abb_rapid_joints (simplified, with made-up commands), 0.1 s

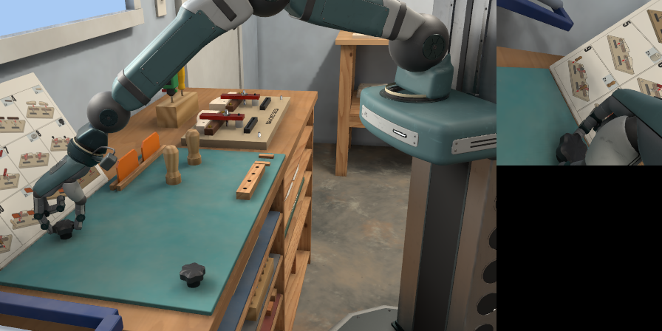R joints 2 63 66 13 0, 805 -8 834, 0 0 -100, 100 -3 0, 19, tips 15 22 124, 16 70 125, 7 44 67. Torso joints 638. Base. Camera 671 857 1284, -24 -89 -39, -96 27 -3
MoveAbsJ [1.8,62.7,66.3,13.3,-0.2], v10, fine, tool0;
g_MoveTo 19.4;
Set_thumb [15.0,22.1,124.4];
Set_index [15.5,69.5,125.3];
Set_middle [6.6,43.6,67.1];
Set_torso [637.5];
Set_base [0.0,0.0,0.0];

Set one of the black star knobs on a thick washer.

MoveAbsJ [2.1,61.7,67.0,13.7,-0.2], v40, fine, tool0;
g_MoveTo 4.4;
Set_thumb [16.6,37.9,120.8];
Set_index [17.4,53.7,121.2];
Set_middle [6.6,43.6,65.1];
Set_base [0.1,0.0,0.0];
